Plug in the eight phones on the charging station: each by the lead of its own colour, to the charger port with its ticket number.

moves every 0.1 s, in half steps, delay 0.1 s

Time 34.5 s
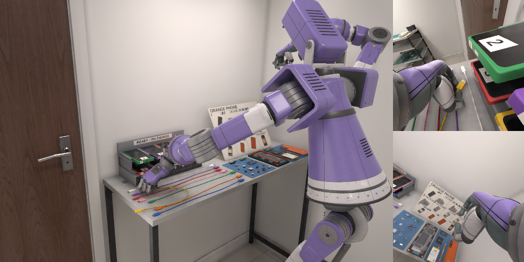C516 R607527619500600500437500577012t517528606i517566608m506543574r490540566e693492578 L448648529475594523565499576009t517470607i518436608m507457574r490460566e506578473

L497504508500480500500
L498504506500486500500
L499504504501492498500
Li500501500
hold
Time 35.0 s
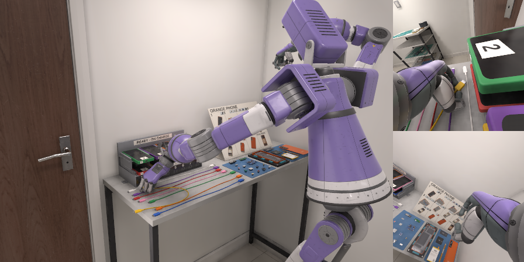C516 R607527619500600500437500577012t517528606i517566608m506543574r490540566e693492578 L447648530473594520556499583009t517470607i518436608m507457574r490460566e507579478

hold
L499504502500492500500
L497502503500484500500t500499500
L495502502500482500500
L497502501500486500500
L497502501500492500500
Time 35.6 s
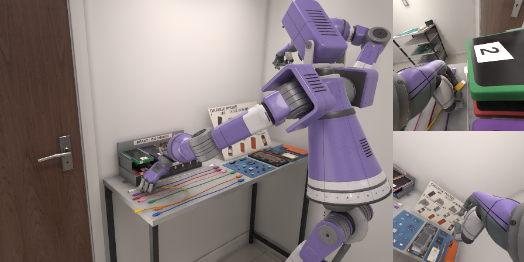C516 R607527620500600500437500577012t517528606i517566608m506543574r490540566e693492578 L447648530471594517548499588008t517470607i518436608m507457574r490460566e507580482

Li500501500
L500502500
hold
Lt500498499i500503500
Lt500495500i501505500
L500504500t500499500i500501500
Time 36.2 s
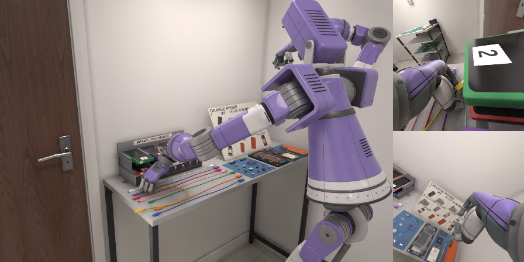C516 R607527619500600500437500577012t517528606i517566608m506543574r490540566e693492578 L447648530470594516546499589007t517469606i518437608m507457574r490460566e507580483

Lt501496498i501504498m500500499r500500499
Lt501491496i501508496m500500497r500500497
Lt501489495i502511495
Lm500500497r500500497
Lm500500497r500500497
